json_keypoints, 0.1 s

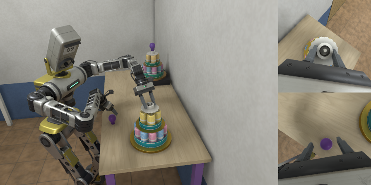R 269 132 902, 16 48 -86, 95 -33 0, 78. L 567 73 1049, 46 -34 -82, -60 -80 0, 48. Base. Camera 935 -900 1707, -35 80 -48, 92 38 -5
{"right": {"points": [249.0, 75.1, 1005.3, 222.3, 148.1, 901.6, 314.8, 116.3, 901.5]}, "left": {"points": [511.9, 114.1, 1147.7, 546.6, 45.5, 1049.4, 587.3, 100.2, 1049.3]}, "base": [0.0, 0.0, 0.000]}

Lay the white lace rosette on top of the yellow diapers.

{"right": {"points": [249.1, 75.0, 1005.7, 222.4, 148.0, 902.0, 314.9, 116.2, 901.9]}, "left": {"points": [512.1, 114.1, 1138.7, 547.7, 46.9, 1040.4, 586.3, 98.7, 1040.3]}, "base": [-0.1, 0.0, 0.000]}
